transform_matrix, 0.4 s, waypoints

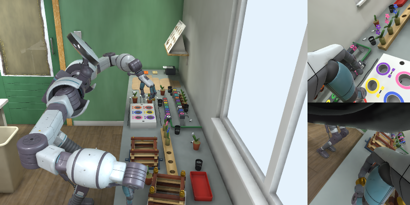R 463 -729 104, 1 -1 -100, -7 100 -1, 8, tips 25 37 133, 27 76 135, 9 55 83. L 558 225 178, 0 0 -100, -90 44 0, 36, tips 21 -29 153, 34 -86 155, 9 -86 155. Base. Camera 507 -1596 976, 5 91 -42, 100 -4 3
right matrix: -0.997 -0.075 0.008 0.463 -0.075 0.997 -0.005 -0.729 -0.008 -0.006 -1.000 0.104; gripper: 0.008; thumb: 0.025 0.037 0.133; index: 0.027 0.076 0.135; middle: 0.009 0.055 0.083
left matrix: -0.440 -0.898 -0.001 0.558 -0.898 0.440 -0.003 0.225 0.003 0.000 -1.000 0.178; gripper: 0.036; thumb: 0.021 -0.029 0.153; index: 0.034 -0.086 0.155; middle: 0.009 -0.086 0.155
base: 0.000 0.000 0.000

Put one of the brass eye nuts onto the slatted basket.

right matrix: -0.955 -0.295 0.003 0.495 -0.295 0.955 -0.001 -0.620 -0.002 -0.002 -1.000 0.136; gripper: 0.000; thumb: 0.024 0.042 0.131; index: 0.027 0.071 0.133; middle: 0.009 0.056 0.080
left matrix: -0.440 -0.898 -0.001 0.559 -0.898 0.440 -0.003 0.226 0.003 0.000 -1.000 0.177; thumb: 0.022 -0.030 0.153; index: 0.034 -0.087 0.155
